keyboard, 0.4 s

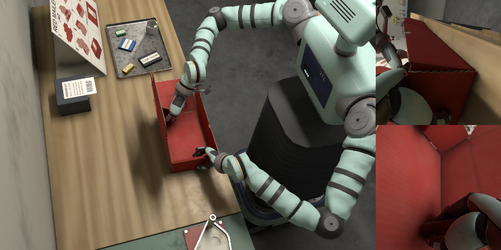R 10 1197 785, -28 95 10, -39 -2 -92, 0, tips 11 36 103, 18 46 104, 4 50 104. L 108 1187 590, -56 82 -10, 25 6 -97, 13, tips 12 -33 103, 17 -59 104, 4 -59 103. Base. Camera 1216, 5 85 53, 100 -6 0

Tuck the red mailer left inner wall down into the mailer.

L> r4 s2 x13 thumb 0 -1 0 index 0 1 0 middle 0 1 0
